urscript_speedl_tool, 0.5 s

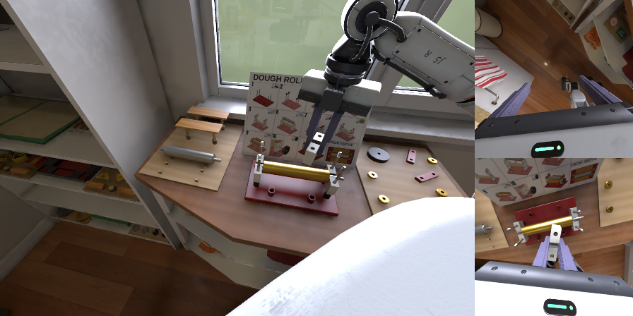R 191 298 337, 0 100 0, 83 0 -56, 21. L -439 300 1, 0 100 0, 80 0 61, 128. Head -30 45. Camera 1364, 0 71 71, 100 0 0

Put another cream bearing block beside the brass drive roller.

speedl(in_tool([-0.036, -0.196, 0.005, 0.01, -0.01, -0.62]), a=5) # right
rq_move(255) # right
speedl(in_tool([0.000, 0.000, 0.000, 0.00, 0.00, 0.00]), a=5) # left
rq_move(0) # left
set_head([0.00, 0.00])
